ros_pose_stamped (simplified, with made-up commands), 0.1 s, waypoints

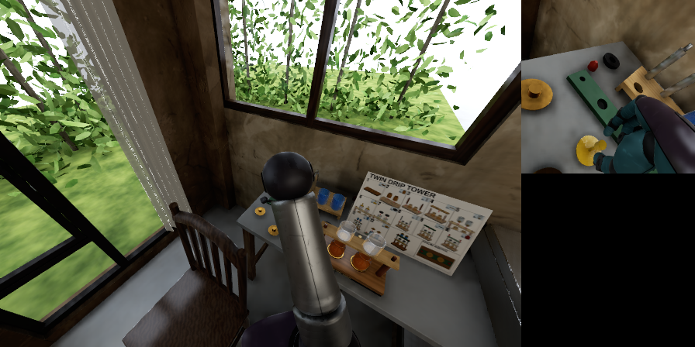R 576 -55 817, 0 0 -100, 93 -37 0, 14, tips 15 27 125, 16 67 125, 6 44 75, -9 40 66, -21 39 59. Base. Camera 28 142 1529, 78 -11 -62, -14 -99 0
pose: {position: {x: 0.5764, y: -0.0551, z: 0.8175}, orientation: {x: -0.829, y: -0.560, z: -0.002, w: 0.000}}
gripper: {position: 0.0137}
thumb: {thumb_x: 0.0151, thumb_y: 0.0266, thumb_z: 0.1245}
index: {index_x: 0.0156, index_y: 0.0669, index_z: 0.1251}
middle: {middle_x: 0.0063, middle_y: 0.0436, middle_z: 0.0746}
ring: {ring_x: -0.0095, ring_y: 0.0402, ring_z: 0.0661}
little: {little_x: -0.0208, little_y: 0.0393, little_z: 0.0592}
base: {forward: 0.0000, left: 0.0000, turn_left: 0.000}

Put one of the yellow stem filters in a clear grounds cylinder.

pose: {position: {x: 0.5761, y: -0.0553, z: 0.8116}, orientation: {x: -0.829, y: -0.559, z: -0.001, w: -0.002}}
gripper: {position: 0.0139}
thumb: {thumb_x: 0.0152, thumb_y: 0.0262, thumb_z: 0.1246}
index: {index_x: 0.0154, index_y: 0.0667, index_z: 0.1260}
middle: {middle_x: 0.0063, middle_y: 0.0436, middle_z: 0.0747}
ring: {ring_x: -0.0098, ring_y: 0.0403, ring_z: 0.0656}
little: {little_x: -0.0213, little_y: 0.0393, little_z: 0.0586}
base: {forward: 0.0001, left: -0.0001, turn_left: 0.000}
